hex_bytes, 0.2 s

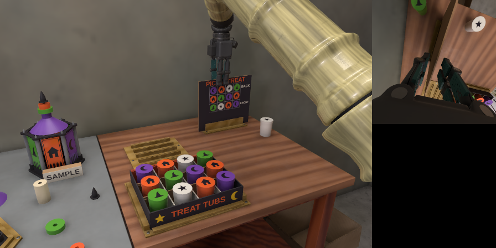R 126 289 1088, -1 100 0, 39 0 -92, 30. Base. Camera 1302, -1 40 92, 100 1 0

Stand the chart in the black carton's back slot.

80F7F7889800800800BB0800800800
